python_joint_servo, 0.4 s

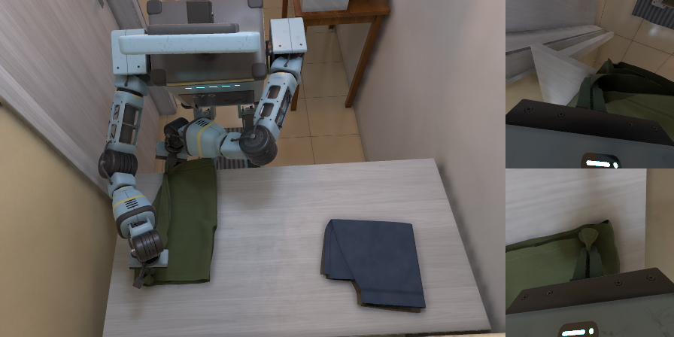R joints 90 17 -51 59 35 -99 26, 668 -244 33, 13 -25 -96, 0 -97 25, 4. L joints 113 -16 -108 104 56 -65 -47, 292 -211 30, 22 -38 -90, 0 92 -38, 2. Torso joints 389. Base. Camera 898 120 1153, -46 -1 -89, 5 100 -3
right.servo_j([1.574, 0.293, -0.896, 1.037, 0.607, -1.729, 0.462])
right.gripper.move(0.004)
left.servo_j([1.966, -0.274, -1.885, 1.812, 0.972, -1.130, -0.827])
left.gripper.move(0.002)
torso.move(0.389)
base.move(0.000, 0.000, 0.000)

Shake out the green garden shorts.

right.servo_j([1.579, 0.293, -0.897, 1.026, 0.608, -1.732, 0.453])
right.gripper.move(0.042)
left.servo_j([1.968, -0.272, -1.886, 1.813, 0.974, -1.125, -0.835])
left.gripper.move(0.000)
